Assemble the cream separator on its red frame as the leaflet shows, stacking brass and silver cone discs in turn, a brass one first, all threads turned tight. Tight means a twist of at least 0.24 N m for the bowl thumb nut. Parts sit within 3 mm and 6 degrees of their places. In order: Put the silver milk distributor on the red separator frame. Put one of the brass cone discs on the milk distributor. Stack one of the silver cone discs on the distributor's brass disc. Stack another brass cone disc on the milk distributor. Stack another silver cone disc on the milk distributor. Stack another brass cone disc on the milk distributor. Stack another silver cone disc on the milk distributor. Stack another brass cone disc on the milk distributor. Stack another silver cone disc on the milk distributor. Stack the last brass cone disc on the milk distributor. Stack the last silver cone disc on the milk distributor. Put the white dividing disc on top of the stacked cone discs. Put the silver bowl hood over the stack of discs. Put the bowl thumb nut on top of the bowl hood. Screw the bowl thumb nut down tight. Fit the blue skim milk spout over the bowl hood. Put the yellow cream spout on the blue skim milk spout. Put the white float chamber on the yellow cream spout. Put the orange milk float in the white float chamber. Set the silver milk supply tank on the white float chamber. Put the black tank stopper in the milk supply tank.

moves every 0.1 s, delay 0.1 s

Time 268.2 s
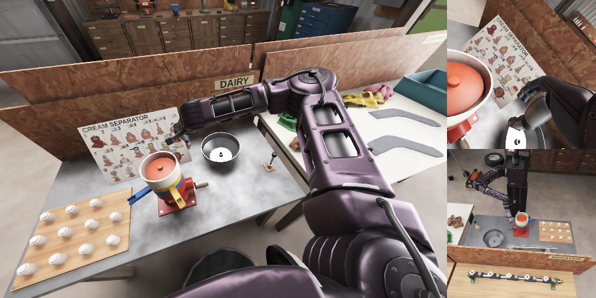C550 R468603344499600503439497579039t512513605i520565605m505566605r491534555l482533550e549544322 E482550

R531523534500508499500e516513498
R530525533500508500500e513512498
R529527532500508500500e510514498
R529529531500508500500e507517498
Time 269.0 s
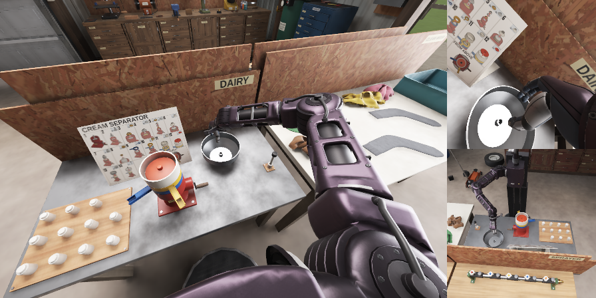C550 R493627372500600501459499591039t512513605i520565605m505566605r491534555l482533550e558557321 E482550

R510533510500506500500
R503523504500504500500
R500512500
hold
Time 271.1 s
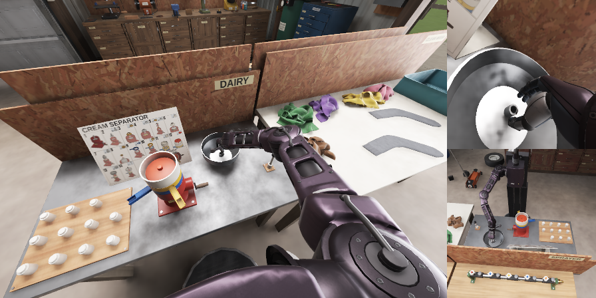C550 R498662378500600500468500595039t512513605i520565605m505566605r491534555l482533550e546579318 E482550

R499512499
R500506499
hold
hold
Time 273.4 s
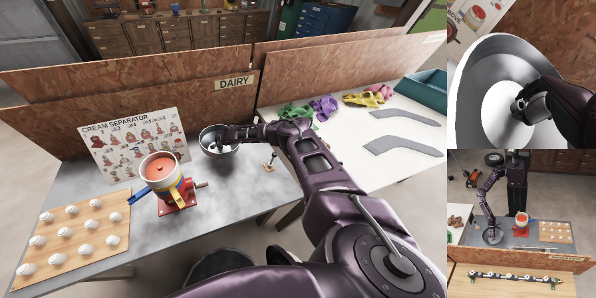C550 R496649377500600501462499593013t513528604i520554605m505554605r492535548l482534543e552571320 E482550

R483451481499493500500l500501500e511470502
R481453478499493500500e506473502
R479454476500494500500e504474501
R477456474500494500500
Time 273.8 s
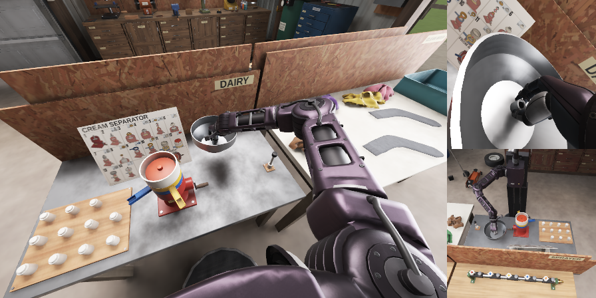C550 R489626368500600501453499588013t513528604i520554605m505554605r492536547l482535543e557555321 E482550

R476458473499493499500
R474460471499493499500
R473461469500493500500e489476501
R472464468500494500500e486477501
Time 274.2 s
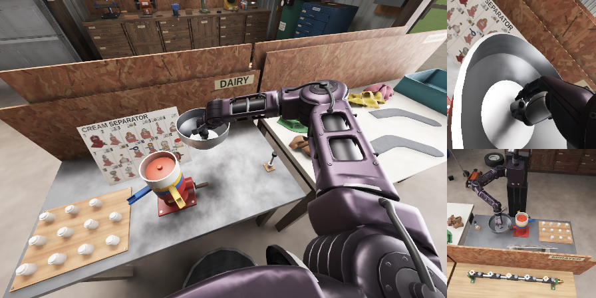C550 R480611358500600500446500584013t513528604i520554605m505554605r492536547l482535543e556548321 E482550

R471466468499494500500e483480501
R469469466499493500500e482480500
R468472465500493500500e478480499
R467475463500494500500
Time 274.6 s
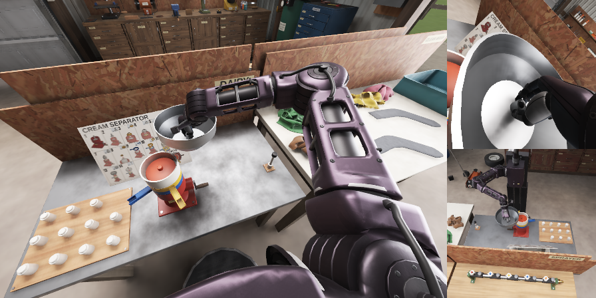C550 R468597345500600500438500578013t513528604i520554605m505554605r492536547l482535543e549539322 E482550

R467479462500494500500
R467487462500494500500
R469496464500494500500
R474507471500495500500
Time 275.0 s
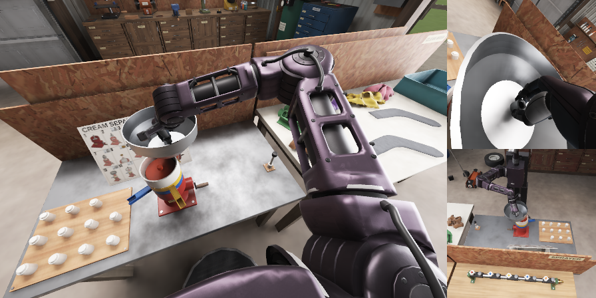C550 R454589329500600500431500572013t513528604i520554605m505554605r492536547l482535543e537533321 E482550

R481517478500495500500e479507500
R490520487500496500500e488510501
R496518493500497501500e496511502
R499510497
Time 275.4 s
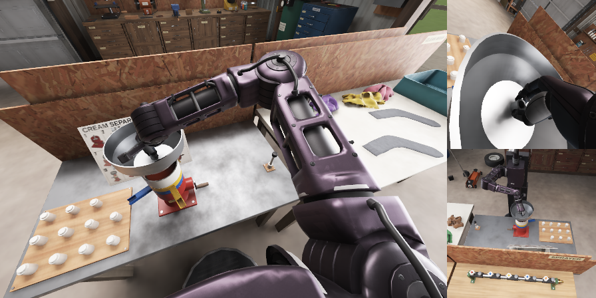C550 R446595320501600500426500567013t513528604i520554605m505554605r492536547l482535543e528536321 E482550

hold
R499500499
R499499499
hold
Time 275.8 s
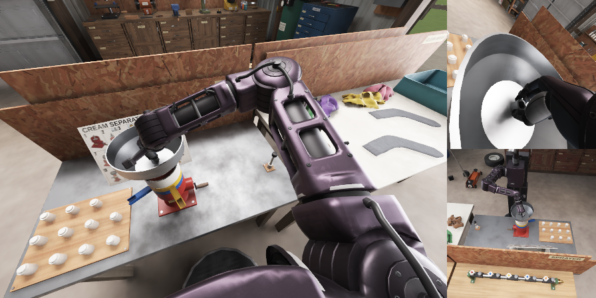C550 R446598320500600500425500566013t513528604i520554605m505554605r492536547l482535543e528539321 E482550

hold
hold
R501500497502500499500
R501503497504500499500
R501504496505500499500
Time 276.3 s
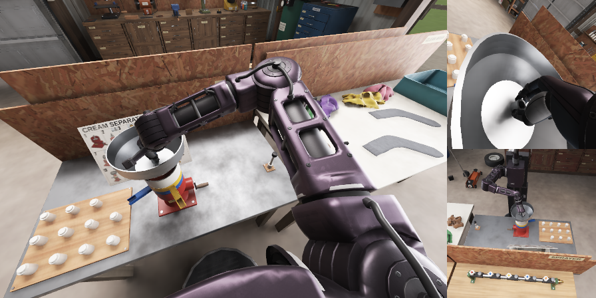C550 R446598320500600501425499566013t513528604i520554605m505554605r492536547l482535543e528538321 E482550

R501503497504500499500t503521491m499488494r500501500
R500501498503500499500
hold
hold
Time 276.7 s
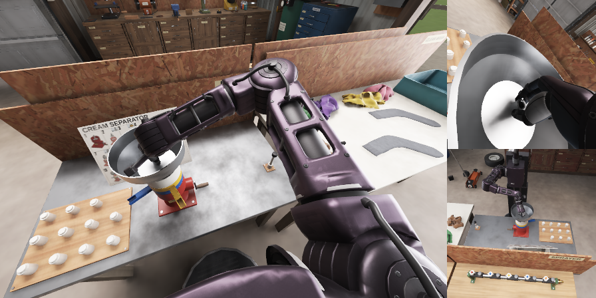C550 R447600319501600507425497566013t514528604i520554605m504553604r492536547l482535543e526539321 E482550

hold
hold
hold
Rt500521492
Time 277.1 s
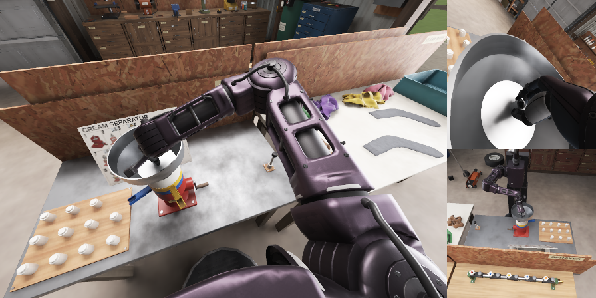C550 R447600319502600507425496566012t515528604i520554605m504553604r492536547l482535543e526539321 E482550

hold
hold
hold
R500499498
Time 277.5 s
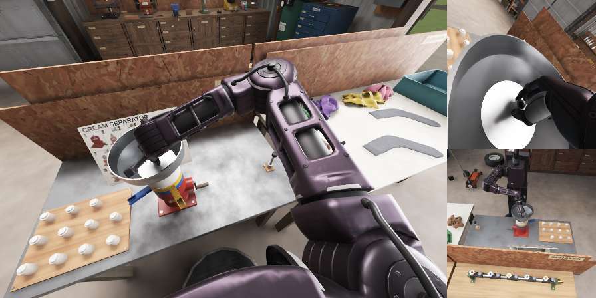C550 R447600319502600507425496566013t514528604i520554605m504553604r492536547l482535543e526539321 E482550

hold
R501499498
hold
hold
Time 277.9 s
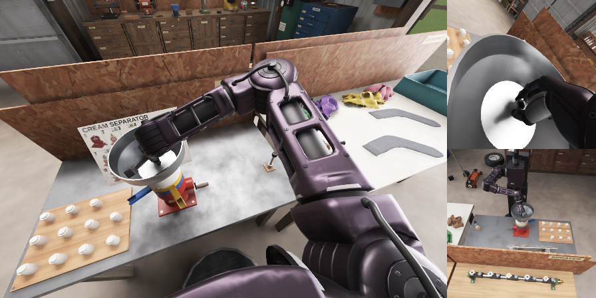C550 R447600319502600507425496566013t514528604i520554605m504553604r492536547l482535543e526539321 E482550

hold
R499500499499500500500
R499501499496500501500
R499502500496500502500
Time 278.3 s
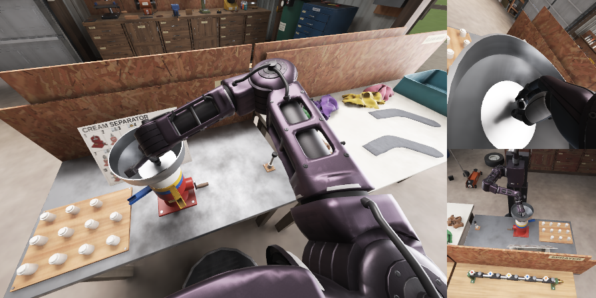C550 R447601319501600506425497566013t514528604i520554605m504553604r492536547l482535543e526539321 E482550

R499502500498500501500
R499503499499500500500t500521491
R500503498
R500503498
